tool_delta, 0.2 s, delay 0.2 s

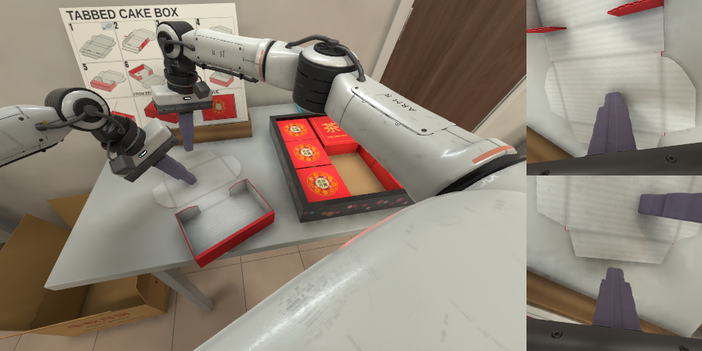R -217 363 444, -18 98 -7, -80 -19 -56, 0. L -193 389 340, 35 90 25, -74 43 -52, 0. Base. Head -32 48. Camera 405, 0 74 67, 100 0 0

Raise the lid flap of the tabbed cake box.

R500497529499500500500 L498506509499500499501 B500500500 E501500
